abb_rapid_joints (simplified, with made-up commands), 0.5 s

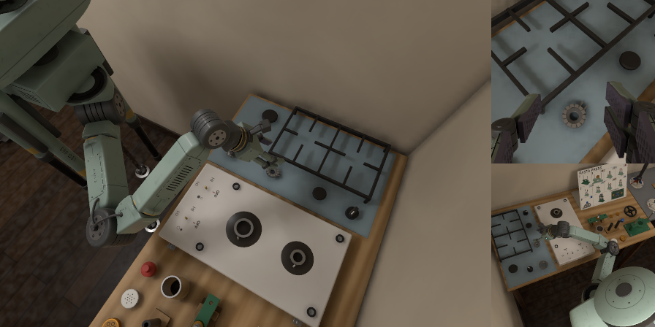R joints 57 80 -61 120 -97 83 20, 739 75 147, 48 41 -78, 64 -77 -1, 63. Torso joints 603. Base. Camera 835 -303 835, -19 41 -89, 92 39 -2
MoveAbsJ [56.9,80.4,-60.7,120.1,-97.2,83.4,19.5], v10, fine, tool0;
g_MoveTo 63.0;
Set_torso [603.0];
Set_base [0.0,0.0,0.0];

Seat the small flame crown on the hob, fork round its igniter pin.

MoveAbsJ [60.5,72.1,-68.1,123.3,-104.5,78.9,14.8], v150, fine, tool0;
